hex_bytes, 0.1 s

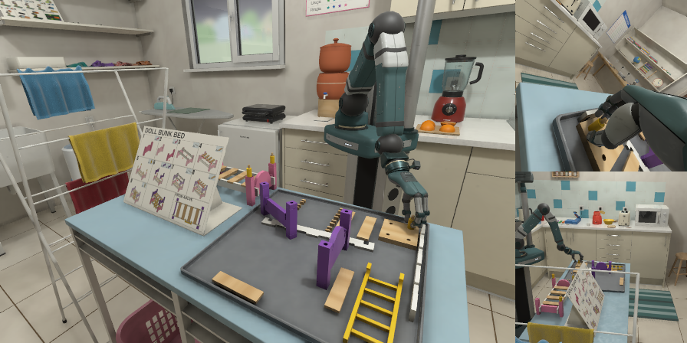R 414 418 632, -2 96 -26, 3 -26 -96, 29, tips 15 25 125, 22 69 125, 4 69 125. Base. Camera 462, -2 37 93, 100 4 0

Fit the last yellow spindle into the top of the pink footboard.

800800800800800800C507FB8528048037C98008007C1800800800800
